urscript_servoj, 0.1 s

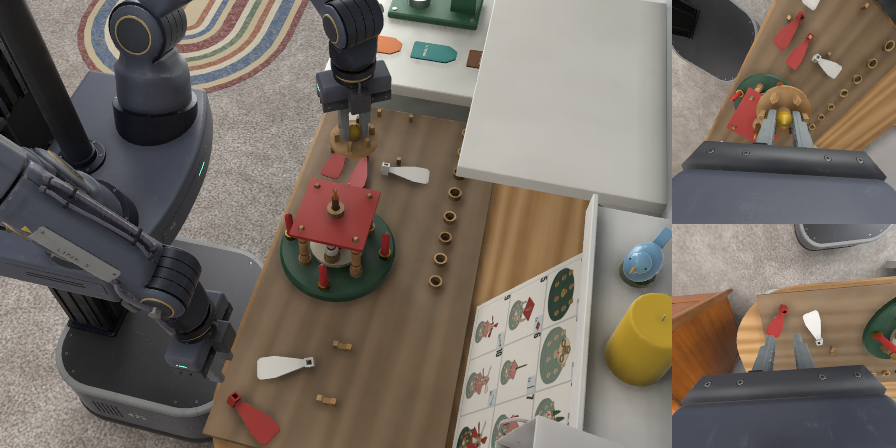R joints 27 12 8 121 -31 36 3, 371 -335 157, 14 0 -99, 0 100 0, 26. L joints 0 35 32 91 -37 73 -17, 471 89 246, 0 0 -100, 87 48 0, 21. Torso joints 452. Base. Camera 672 -711 1106, -17 56 -81, 97 25 -3
servoj([0.4682, 0.2100, 0.1411, 2.1205, -0.5422, 0.6297, 0.0594]) # right
rq_move(196) # right
servoj([0.0013, 0.6142, 0.5509, 1.5895, -0.6512, 1.2670, -0.2947]) # left
rq_move(206) # left
set_torso([0.452])
set_base([0.000, 0.000, 0.0000])

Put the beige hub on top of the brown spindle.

servoj([0.4686, 0.2095, 0.1415, 2.1203, -0.5410, 0.6305, 0.0582]) # right
servoj([-0.1387, 0.6870, 0.5559, 1.5198, -0.6519, 1.3097, -0.1663]) # left
rq_move(219) # left
set_base([0.000, 0.000, -0.0004])
